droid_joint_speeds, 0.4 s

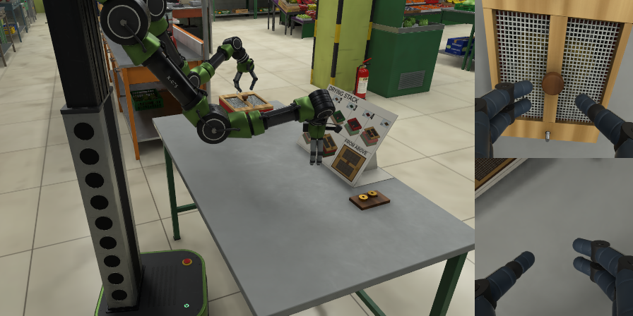R joints -2 29 75 39 -91 107, 658 -135 125, 2 0 -100, -20 -98 0, 42, tips 0 -30 146, 12 29 147, -12 29 147. L joints 45 22 92 20 -80 152, 504 596 165, -1 -1 -100, 97 25 -1, 47, tips 0 33 145, 12 -31 146, -12 -32 147. Torso joints 695. Base. Camera 260 -1288 746, 9 88 -46, 99 -11 -1

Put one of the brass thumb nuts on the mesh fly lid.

[-0.05, 0.08, -0.15, 0.00, 0.06, 0.00, 0.67, 0.000, 0.000, 0.000, 0.000, 0.000, 0.000, 0.000, 0.000, 0.000, 0.00, 0.00, 0.01, 0.00, 0.00, 0.00, 0.63, 0.000, 0.000, 0.000, 0.000, 0.000, 0.000, 0.000, 0.000, 0.000, 0.000, 0.000, 0.000, 0.000]
